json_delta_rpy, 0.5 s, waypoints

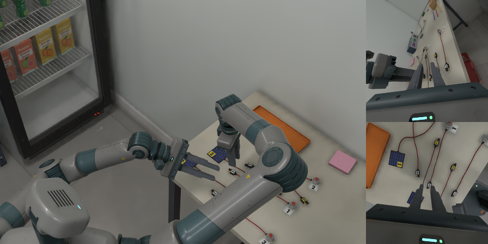R 509 -501 69, -1 -16 -99, -90 44 -6, 24. L 434 -425 94, -12 -92 -37, -53 37 -76, 26. Camera -532 -294 1451, 66 -2 -75, 1 -100 3

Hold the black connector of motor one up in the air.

{"right": {"position": {"x": 2.6, "y": 15.2, "z": -14.0}, "rotation": {"roll": 4.6, "pitch": 2.0, "yaw": -7.9}}, "left": {"position": {"x": -18.8, "y": -27.7, "z": -16.2}, "rotation": {"roll": -0.2, "pitch": -13.9, "yaw": -7.2}}}
